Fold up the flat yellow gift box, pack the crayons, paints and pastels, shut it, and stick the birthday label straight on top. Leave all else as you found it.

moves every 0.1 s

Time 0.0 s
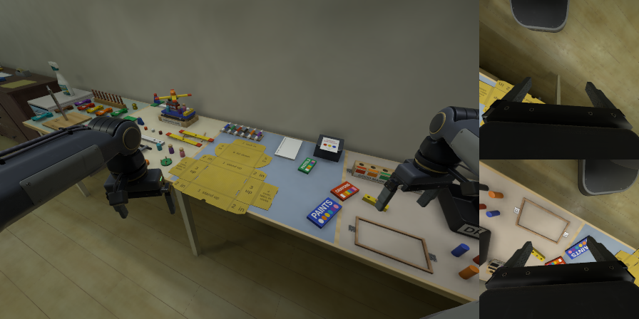C538 R603602333500600500401500488110e575538259 L439606328500600500401500488110e420537253

R500499499 L500499499
B502502498
L500500499 B505508492
B511517484
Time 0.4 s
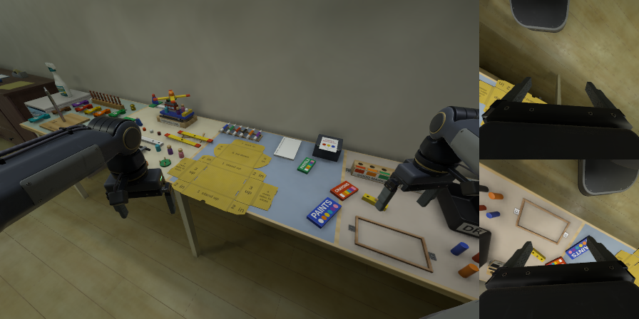C538 R603602333500600500401500488110e576538260 L439606328500600500401500488110e420537252

B517525475
B523532468
B528539461
B532544456
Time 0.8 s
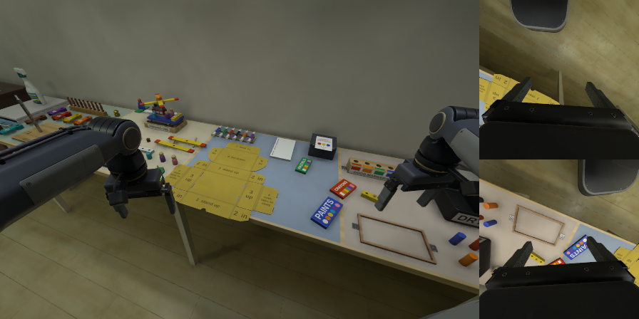C538 R603602333500600500401500488110e577538260 L439606328500600500401500488110e422537251

B535548450
B538552446
B540554444
B542556443
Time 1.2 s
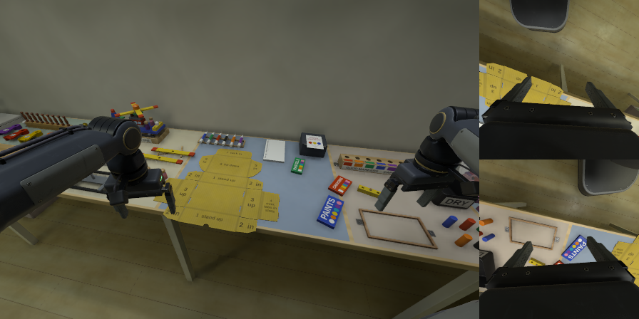C538 R603602333500600500401500488110e578538260 L440606328500600500401500488110e423537250

B541556443
B541556443
B538552447
B536548451
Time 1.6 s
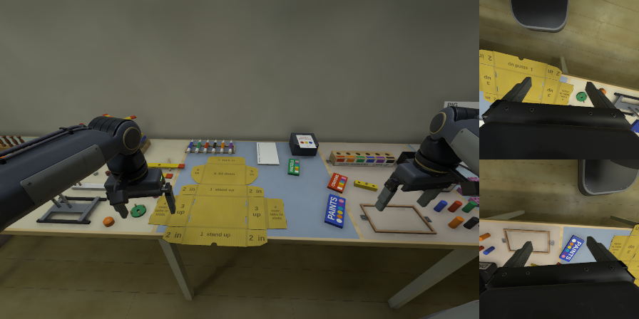C538 R603602333500600500401500488110e578538260 L440606328500600500401500488110e423537250

B532544454
B527539461
B523533466
B518526474
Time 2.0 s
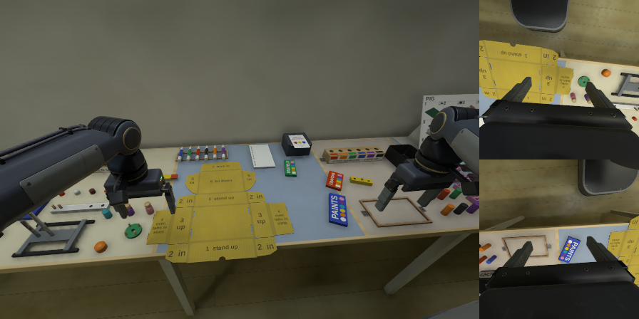C538 R603602332500600500401500488110e577538259 L440606328500600500401500488110e422537251

B512517483
B506509492
hold
hold
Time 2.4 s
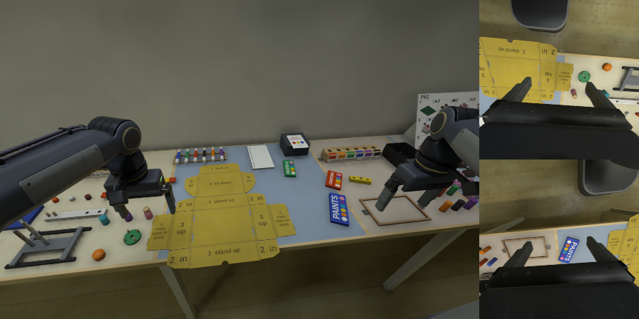C538 R603602332500600500401500488110e575538259 L440606328500600500401500488110e420537253

hold
hold
hold
hold
R497500501500500500489 L501500501500500500488
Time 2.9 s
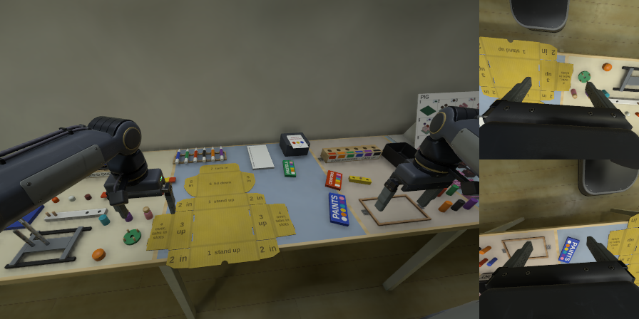C538 R603602333500600500401500488110e575538259 L439606328500600500401500488110e420537253

R483504513501500500500 L505503513501500500500
R468508527502500500478 L509507526502500499476
R461510534503500500500 L511509533503500499500
R460510533503500500489 L512509533503500499484
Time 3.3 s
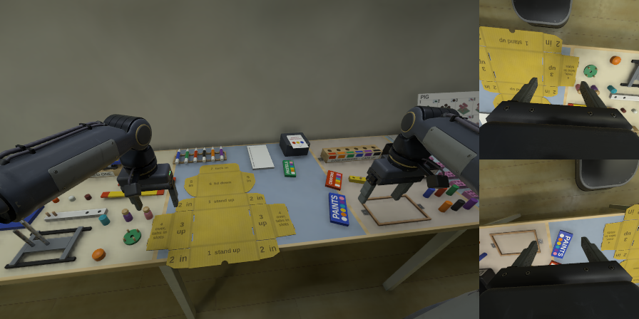C538 R592605342500600502401500488088e577539264 L443608338501600502401501488086e422538262

R460510533503500500500 L513509532503500499500
R460510533502500500460 L512509532504500499460
R459510534503500500460 L512509533504500499460
R460510534503500500460 L512509533503500499460
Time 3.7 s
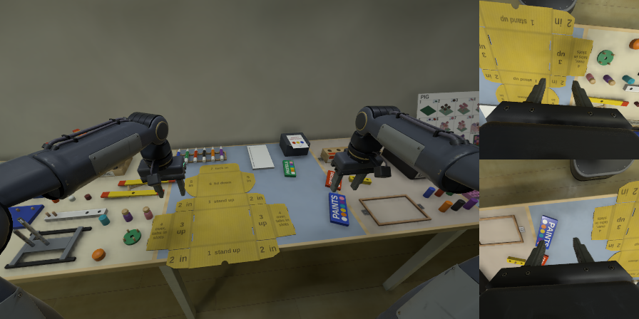C538 R575610356500600505401501488048e577541275 L448613352502600506401503488045e425541274

R460510534503500500460 L512509533503500499460
R460510534503500500463 L512509533503500499466
R460509533503500500500 L512508532503500498500
R460509533503500500500 L512508532504500498500
